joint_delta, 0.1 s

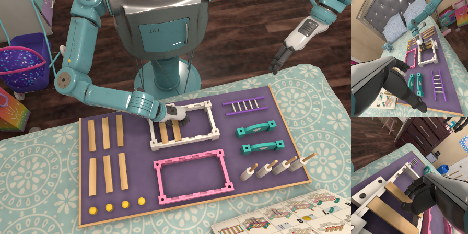R joints 81 26 -65 94 84 -71 -31, 538 -25 67, 1 -1 -100, 0 100 -1, 19, tips 15 29 124, 24 63 125, 6 63 125. L joints 98 77 -48 105 113 -88 -23, 489 341 288, 0 0 -100, -54 84 0, 96, tips 15 12 123, 24 -105 124, 6 -106 125. Torso joints 122. Base. Camera 916 -65 876, -45 5 -89, 18 98 -3

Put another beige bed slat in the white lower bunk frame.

R500500500500500500500485t501510497i499495498m500495498 Li499500500m500500500
